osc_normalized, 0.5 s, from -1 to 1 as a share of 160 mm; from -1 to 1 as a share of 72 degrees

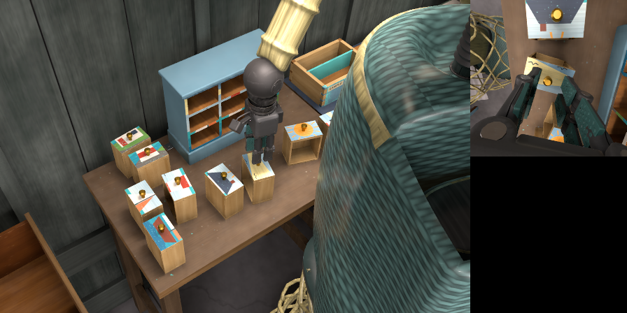R 399 172 961, 0 0 -100, 100 10 0, 33. Camera -401 429 1899, 64 -16 -75, -23 -97 0

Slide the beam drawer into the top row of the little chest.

[-0.003, -0.004, -0.208, -0.004, -0.002, 0.003, 0.41]
